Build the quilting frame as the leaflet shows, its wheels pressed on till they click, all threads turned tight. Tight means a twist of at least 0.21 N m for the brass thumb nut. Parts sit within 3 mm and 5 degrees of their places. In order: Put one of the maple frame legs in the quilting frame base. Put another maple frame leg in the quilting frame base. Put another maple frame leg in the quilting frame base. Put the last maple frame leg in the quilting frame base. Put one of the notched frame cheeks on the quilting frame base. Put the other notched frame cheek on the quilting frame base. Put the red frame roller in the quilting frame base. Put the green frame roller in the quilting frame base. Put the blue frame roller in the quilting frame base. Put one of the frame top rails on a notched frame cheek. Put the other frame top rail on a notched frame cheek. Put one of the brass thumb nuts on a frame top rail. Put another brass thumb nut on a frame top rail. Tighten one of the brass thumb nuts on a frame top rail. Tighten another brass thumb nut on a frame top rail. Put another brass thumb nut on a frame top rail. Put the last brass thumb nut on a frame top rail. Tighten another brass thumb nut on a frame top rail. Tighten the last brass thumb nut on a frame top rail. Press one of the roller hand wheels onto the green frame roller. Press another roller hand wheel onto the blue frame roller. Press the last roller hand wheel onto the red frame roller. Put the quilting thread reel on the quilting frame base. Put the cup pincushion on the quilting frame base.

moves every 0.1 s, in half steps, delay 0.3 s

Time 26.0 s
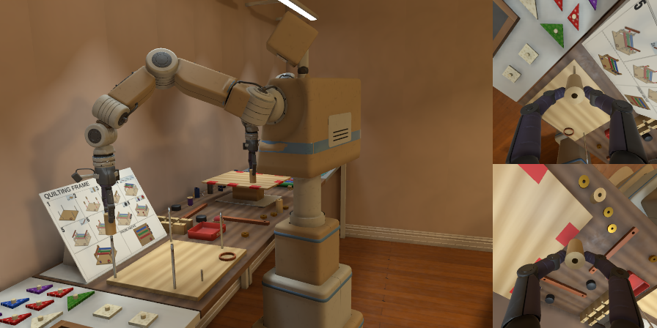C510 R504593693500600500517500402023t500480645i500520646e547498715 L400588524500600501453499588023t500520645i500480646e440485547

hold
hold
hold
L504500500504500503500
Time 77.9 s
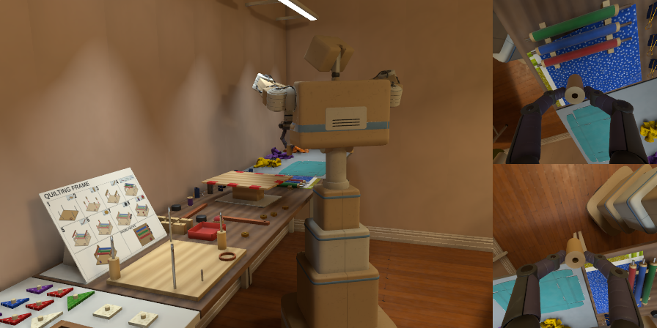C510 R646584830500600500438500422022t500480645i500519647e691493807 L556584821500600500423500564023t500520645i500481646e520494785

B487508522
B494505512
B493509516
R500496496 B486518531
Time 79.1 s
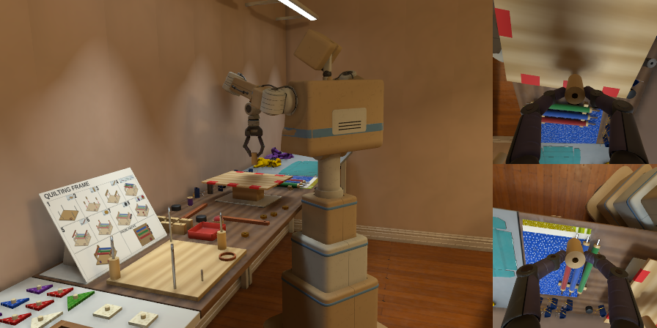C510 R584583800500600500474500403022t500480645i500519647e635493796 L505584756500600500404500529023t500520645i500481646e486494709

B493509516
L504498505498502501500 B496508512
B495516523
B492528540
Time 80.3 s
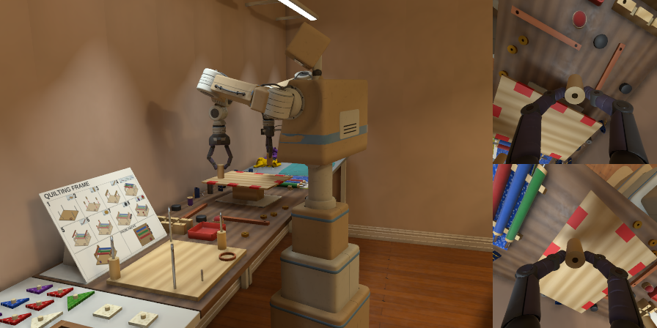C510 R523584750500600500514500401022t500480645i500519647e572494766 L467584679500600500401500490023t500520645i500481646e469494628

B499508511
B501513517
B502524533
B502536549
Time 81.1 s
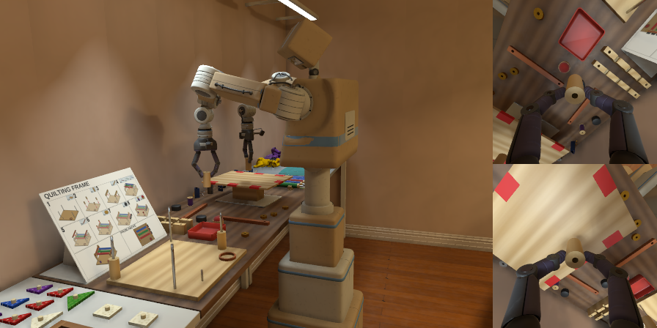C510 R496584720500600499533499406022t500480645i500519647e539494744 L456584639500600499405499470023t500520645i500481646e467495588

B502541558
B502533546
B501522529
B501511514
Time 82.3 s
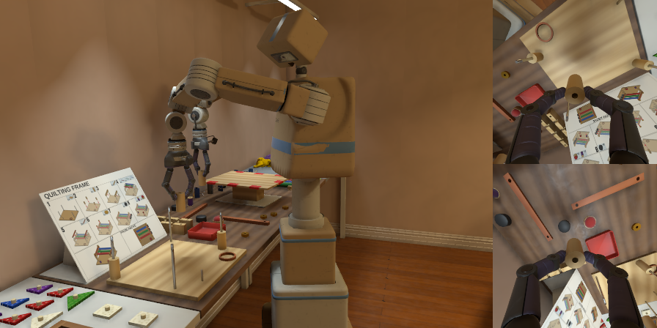C510 R449584647500600499568499426022t500480645i500519647e479494685 L443584556500600499424499435023t500520645i500481646e473495514

B515534552
Rt500511497 B511524537
B506512519
hold
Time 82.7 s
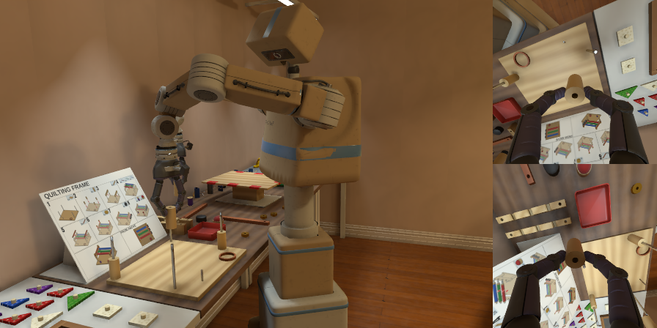C510 R432584608500600500580500440022t500480645i500519647e454494653 L444584518500600500438500422023t500520645i500481646e481494483

hold
hold
hold
R499510489 L502512490
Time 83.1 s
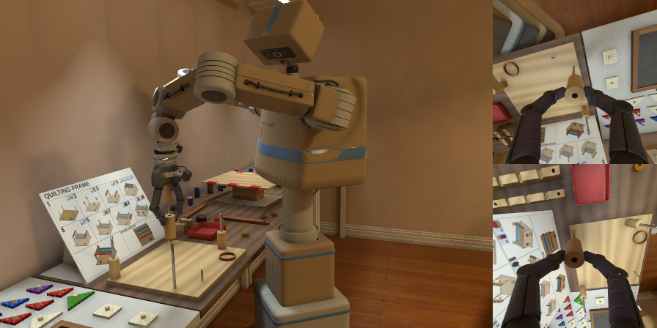C510 R428584593500600500584500446022t500479646i500518646e447494640 L446584504500600500444500417023t500520645i500481646e486494473

R501522488 L504522489502498499500
R501518493 L505518493
R503504496500500500500 L504504498503500501500
L504498500
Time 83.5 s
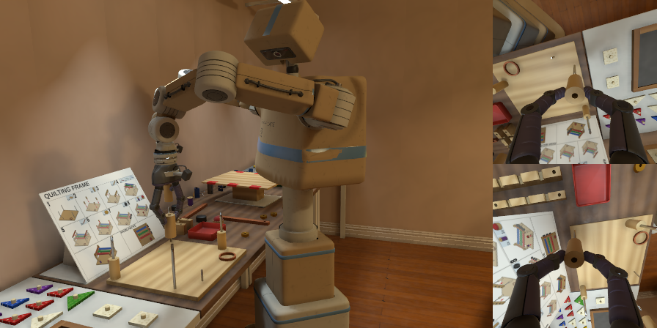C510 R428585593500600500584500446022t500479646i500518646e447494639 L446585504500600499444500417023t500520645i500481646e485495473

R504496500
hold
R504500503
R506506504499500503500
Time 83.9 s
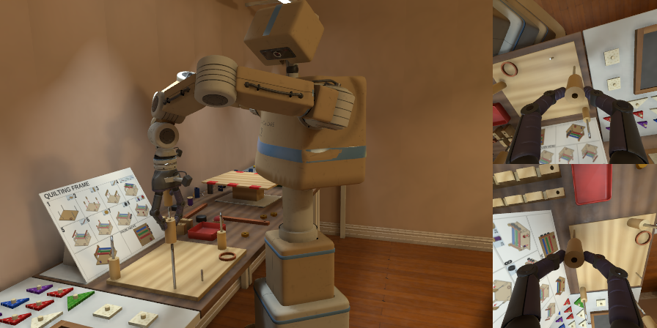C510 R428587592501600500584499446022t500479646i500518646e446496638 L446587504500600501444501417023t500520645i500481646e486497471

R508508503
R505508502
R503508501
R503508501
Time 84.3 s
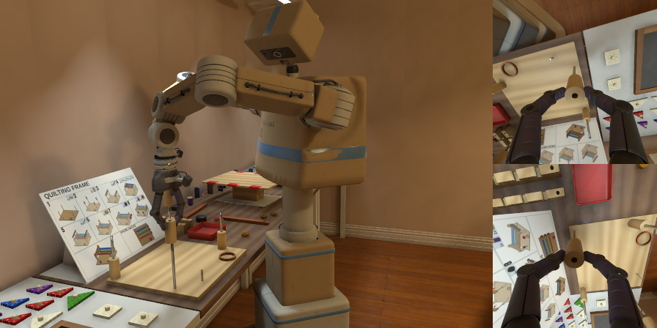C510 R428588593500600500584500446022t500479646i500518646e446496639 L446587503500600501444501417023t500520645i500481646e486497471

hold
R504500498
hold
hold
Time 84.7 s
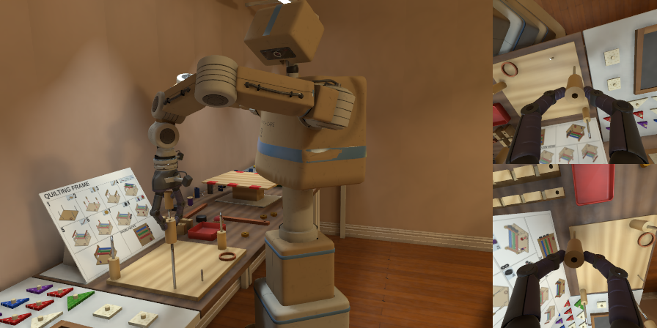C510 R428591593500600500584500446022t500479646i500518646e446498639 L446587504500600501444501417023t500520645i500481646e486497471

R504502500504500503500
R505506497506500504500
R507508497506500504500t500513495i500482493
R505508497
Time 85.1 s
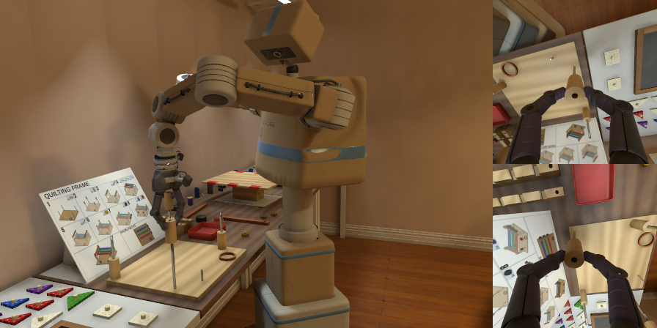C510 R428591593499600500584500446022t500479646i500518646e446498639 L446587504500600501444501417023t500520645i500481646e486497471

R504510500502500499500
R501508502499500498500
R501504502
hold
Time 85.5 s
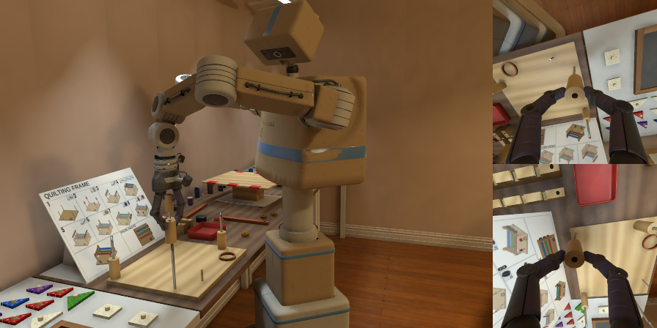C510 R429593592498600503584504446022t500479646i500518646e445499636 L446587503500600501444501417023t500520645i500481646e486497471

hold
hold
R503512501500500496500
R501528502500500491500
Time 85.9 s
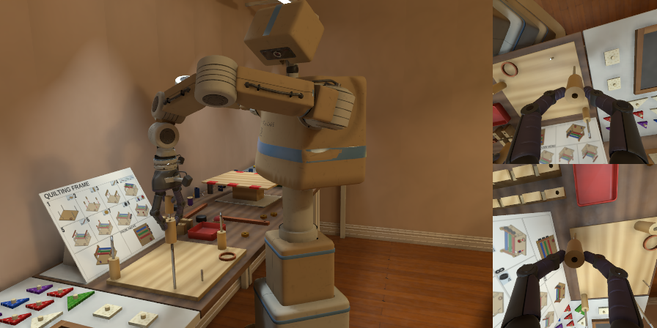C510 R429594593498600503584503446022t500480646i500518646e445500636 L446587504500600501444501417023t500520645i500481646e486497471

R501548502
R503562501
R504570500
R505572502
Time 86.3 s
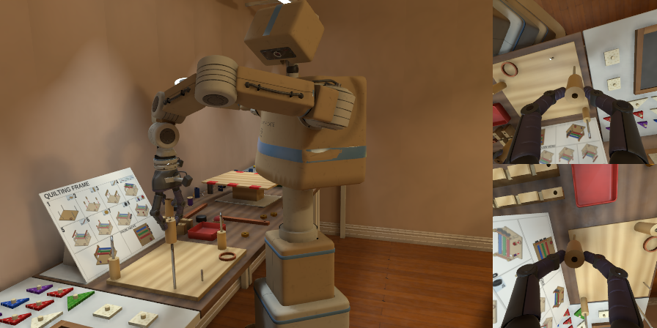C510 R428598593502600503584500446022t500479646i500518646e445502635 L446587503500600501444501417023t500520645i500481646e486497471

R505568502
R505560502
R504544503e499530485
R505524502e500512487
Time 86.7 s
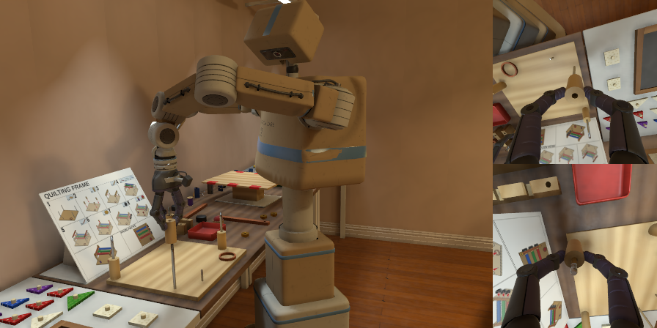C510 R428613593503600503584499446022t500479646i500518646e444512633 L446587503500600501444501417023t500520645i500481646e486497471

R505508502e500504491
Re500506496
hold
hold
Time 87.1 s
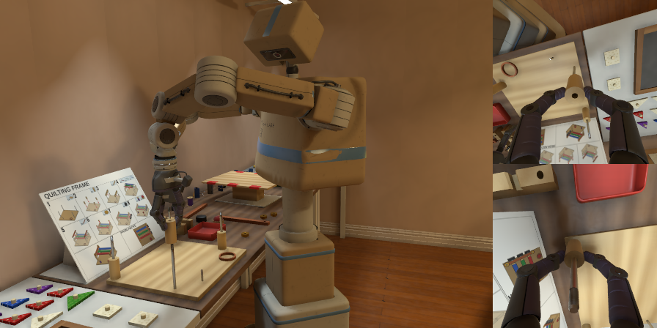C510 R428621593502600503584500446022t500479646i500518646e443517631 L446587503500600501444501417023t500520645i500481646e486497471

Rt500509497i500487495
Rt500503499i500495499
Rt500499500i500501500
Rt500497500i500503500
Rt500496500i500505500
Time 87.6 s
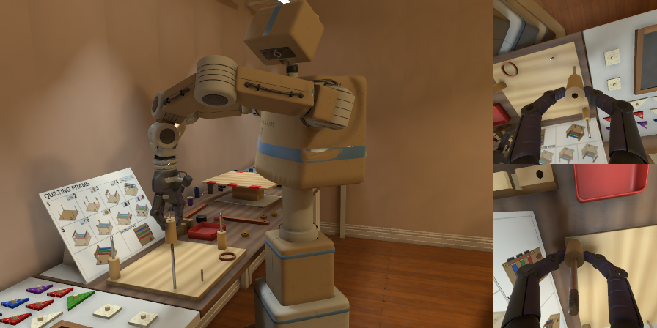C510 R428622593502600503584500446023t500479646i500518646e444518631 L446587503500600501444501417023t500520645i500481646e486497471

Rt500494500i500508500
Rt500496500i500506500
Rt500498500
hold
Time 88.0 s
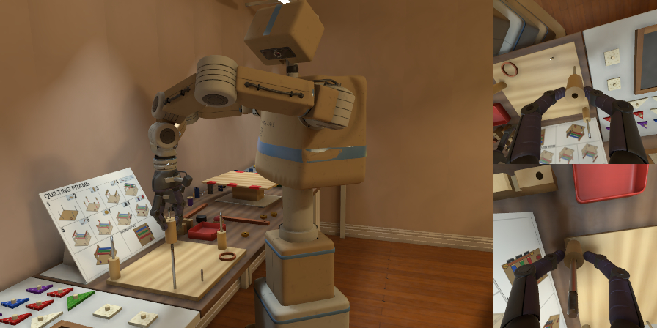C510 R429622593502600503584499446030t500475646i500522646e444518631 L447587504500600501444501417023t500520645i500481646e485497471

hold
R502476499 L506496504
R502454499 L508496507
R502426499
R503406501500502500500t500501500
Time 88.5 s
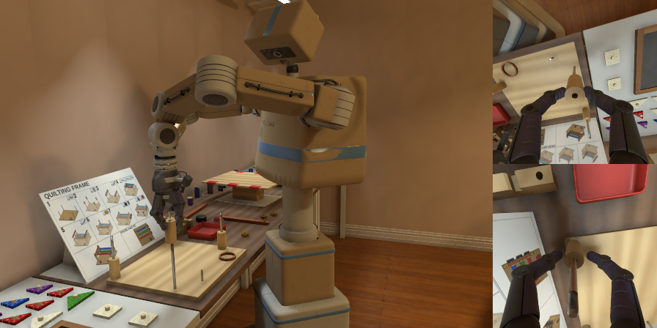C510 R429622593502600503584499446038t500472646i500527646e444518631 L446587504500600501444501417023t500520645i500481646e485497471

R499394512499508498500t500504499i500494499
R495398527499516498500t500503500i500497500e511438537
R484438559496538497500t500504499i500493498e514466556
R475488586495558494500t500499500i500501500e515502577
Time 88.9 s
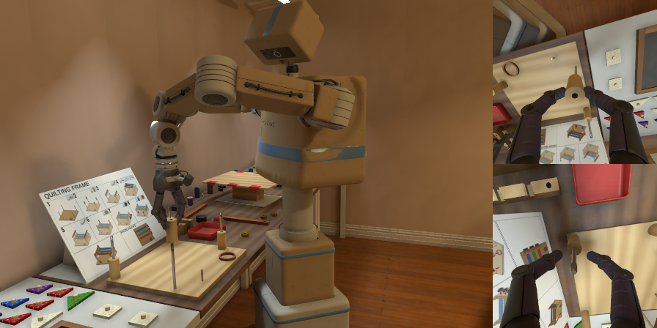C510 R428608593502600502584500446038t500472646i500527646e444509634 L447587505500600501444501417023t500520645i500481646e485497471

R471528601491570495500t500504499i500493498e518530583
R470546603490574498500t500500501i500502501
R471556605491576500500t500500501
R474558602492574502500
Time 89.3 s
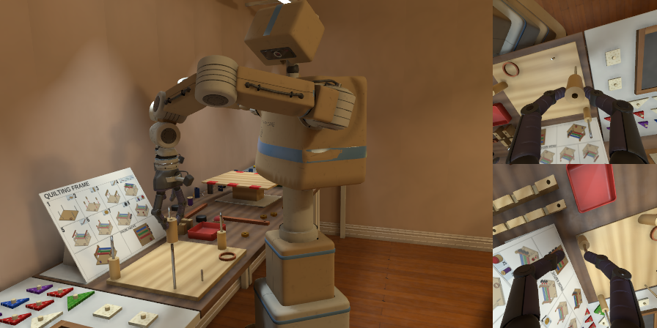C510 R425595604504600499568496427029t500476645i500522645e447502647 L447587504500600501444501417023t500520645i500481646e485497471

R473562604492574502500
R473558600492572502500
R474552593492566502500
R478546579494560501500
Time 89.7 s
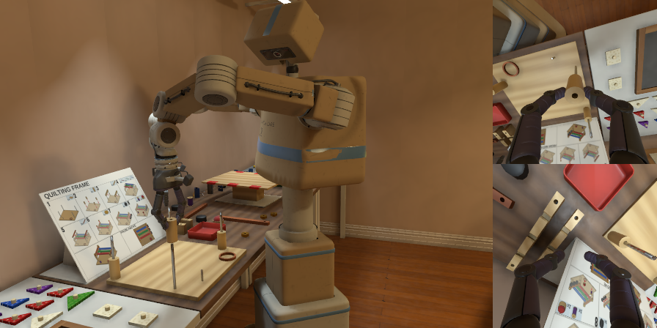C510 R418607625502599490520490403030t500476646i500523646e452511664 L447587505500600501444501417023t500520645i500481646e485497471

R485536556496542502500
R493524532499522503500
R497510512499508503500
R501502502
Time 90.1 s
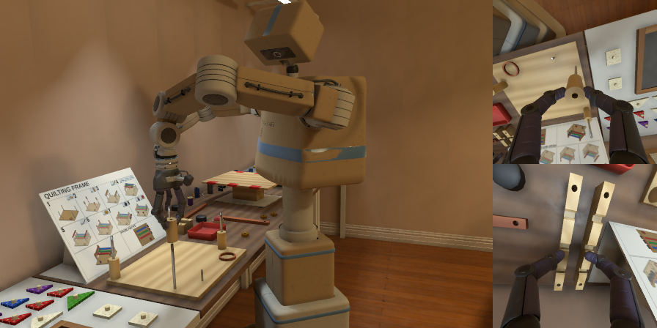C510 R412619645496599484473484405031t500476646i500523646e458520673 L447587505500600501444501417023t500520645i500481646e486497471

hold
hold
hold
hold
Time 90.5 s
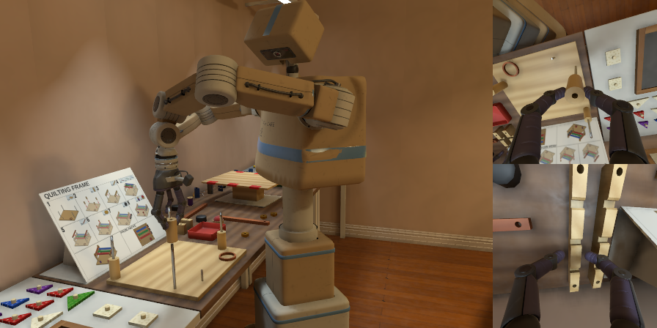C510 R410623649494598484463482409031t500476646i500523646e459522674 L447587505500600501444501417023t500520645i500481646e486497471

hold
R503496496 Lt500489497i500518493
hold
R503496496
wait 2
L504502498496500500500
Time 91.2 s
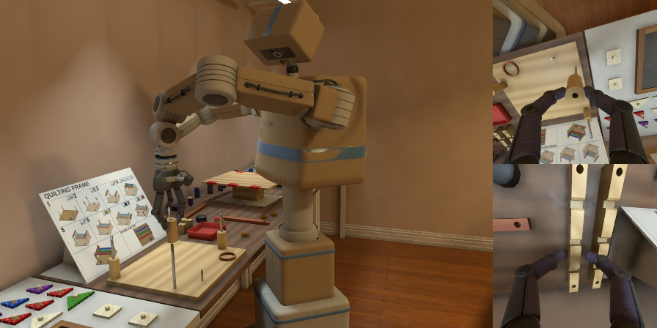C510 R410623649494598484463482409031t500476646i500523646e459522674 L447587505500600501444501417023t500520646i500481646e485497471

L504506498494500501500
L504508498
L504510498
L504510498
L504508498
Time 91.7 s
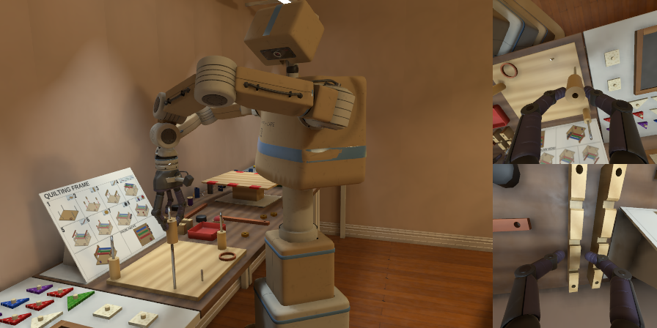C510 R410623649494598484463482409031t500476646i500523646e459522674 L447588504500600498444499417023t500520646i500481646e485497473

L504504498
hold
hold
L505502502496500502500
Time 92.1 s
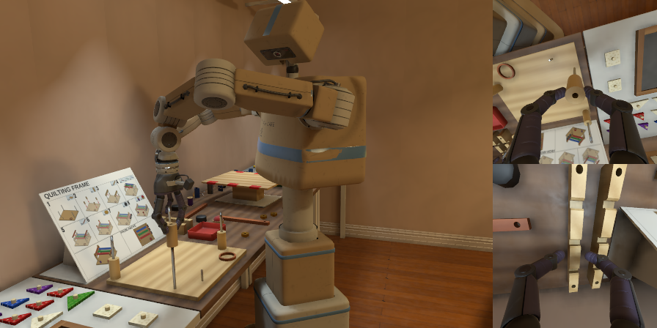C510 R410623649494598484463483409031t500476646i500523646e459522674 L447590504500600498444498417023t500520646i500481646e485499473

L506508504495498503500
L505510502495498503500
L504510500
L504508498
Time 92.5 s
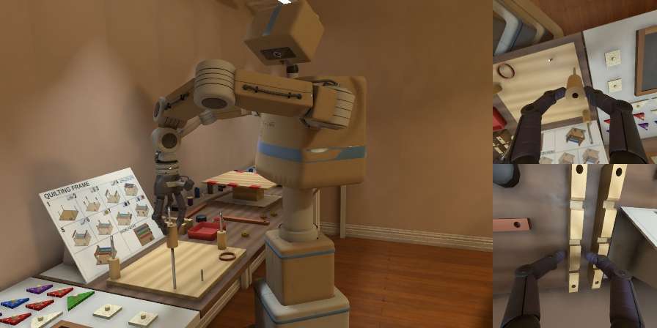C510 R410623649494598484463482409031t500476646i500523646e459522674 L447591505500600497444498417023t500520646i500481646e484499473

L503508496502500499500
hold
hold
hold
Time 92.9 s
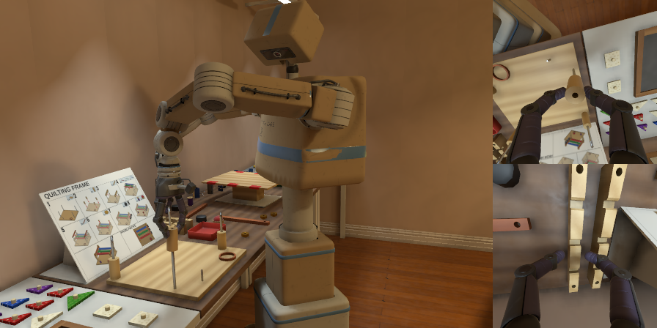C510 R410623649494598484463482409031t500476646i500523646e459522674 L447594505499600495445495417023t500520646i500481646e484500475

L502512499503502496500
L501528497504502494500
L501548497
L504560498
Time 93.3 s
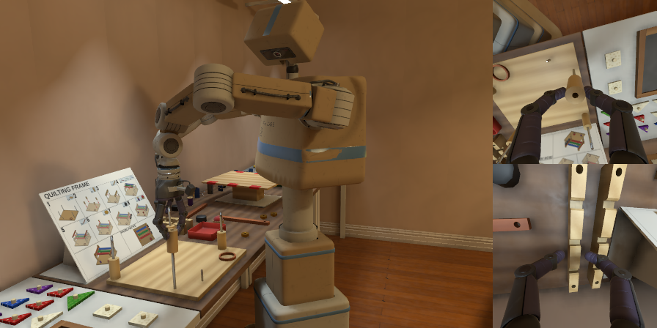C510 R410623649494598484463482409031t500476646i500523646e459522674 L447594505499600495445496417023t500520646i500481646e484501474

L505570497
L504570498
L504568498
L504558500t500488495
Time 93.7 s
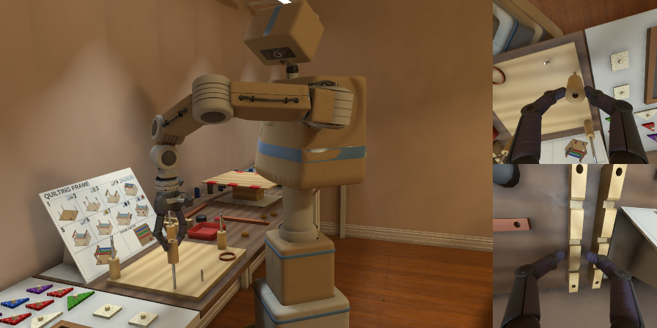C510 R410623649494598484463483409031t500476646i500523646e459522674 L447604504503600497444499417023t500520646i500481646e482508476

L504540500
L504522498
L504508498
hold
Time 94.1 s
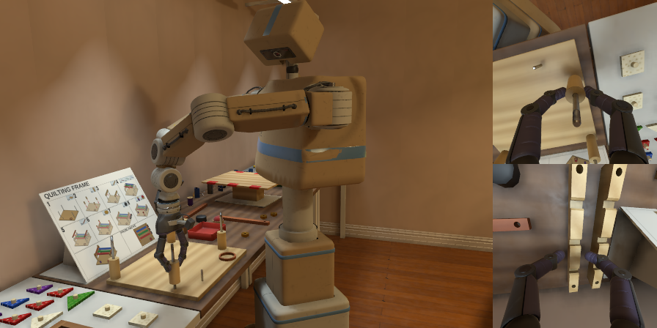C510 R410623649494598484463482409031t500476646i500523646e459522674 L447618504502600497444499417023t500521646i500481646e481518478

hold
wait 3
L504496498
hold
hold
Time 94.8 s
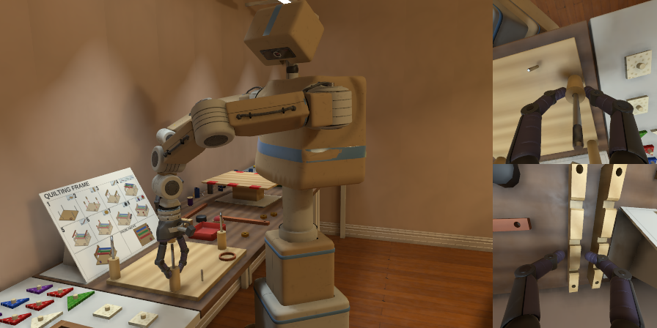C510 R410623649494598484463482409031t500476646i500523646e459522674 L447621504502600497444499417023t500520646i500481646e481520479

Lt500491497i500513496
Lt500497499i500504499
Lt500501500i500499500
Lt500503500i500497500
Lt500505500i500495500
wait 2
Li500497500
Lt500501500
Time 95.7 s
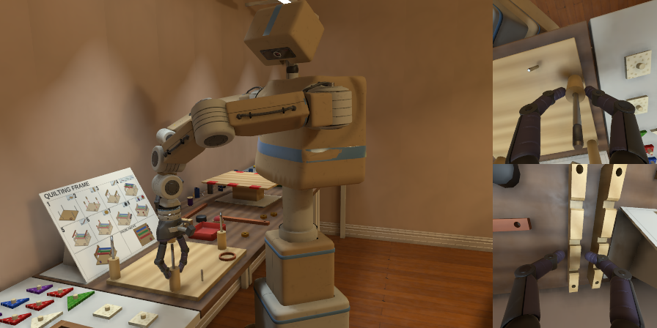C510 R410623649494598484463482409031t500476646i500523646e459522674 L447621504502600497444499417029t500524646i500478646e481520479

hold
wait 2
L504480498
L504458498
L504434498e501452493
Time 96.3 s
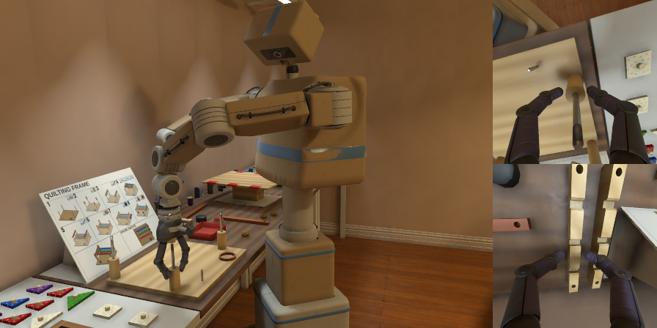C510 R410623649494598484463482409031t500476646i500523646e459522674 L447621504502600497444499417037t500527646i500474646e481520479

L504416498
L504410498
L504410498
L504426498
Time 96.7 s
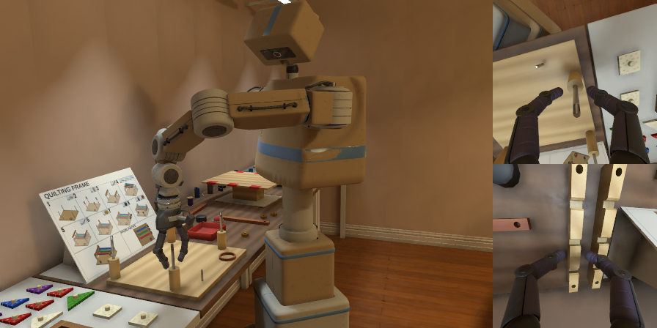C510 R410623649494598484463482409031t500476646i500523646e459522674 L447612504502600497444498417037t500527646i500473646e482515477

L504448498
L504472500
hold
hold
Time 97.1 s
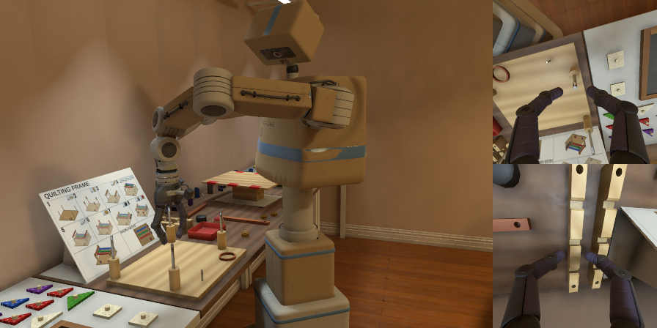C510 R410623649494598484463482409031t500476646i500523646e459522674 L447596504502600497444498417037t500527646i500473646e483503474

hold
hold
R501510497 L504498498
R500524496
R501530493
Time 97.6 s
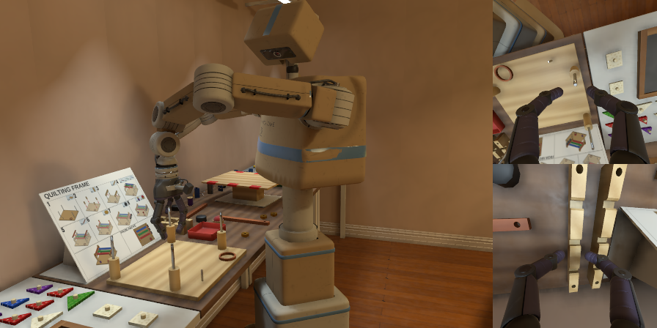C510 R410623649494598484463482409031t500476646i500523646e459522674 L447594504502600497444499417037t500527646i500473646e484501474

R502524495
R501514497
hold
hold
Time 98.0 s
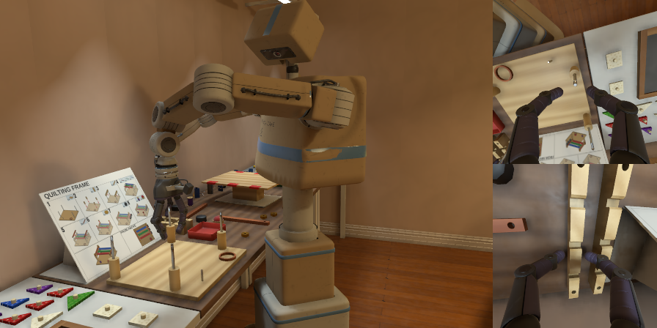C510 R410628648494598484463483409031t500476646i500523646e458525671 L447594504502600497444499417037t500527646i500473646e484501474

hold
Rt500505500i500496500
hold
Rt500505500i500496500
Rt500505500i500496500
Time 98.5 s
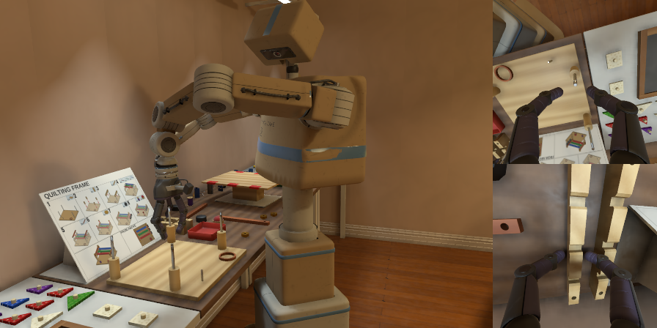C510 R410630648494598484463482409031t500476646i500523646e457527670 L447594504502600497444499417037t500527646i500473646e484501474

R504496498t500505500i500496500
Rt500505500i500496500
Rt500501499i500500501
Rt500515493i500478491
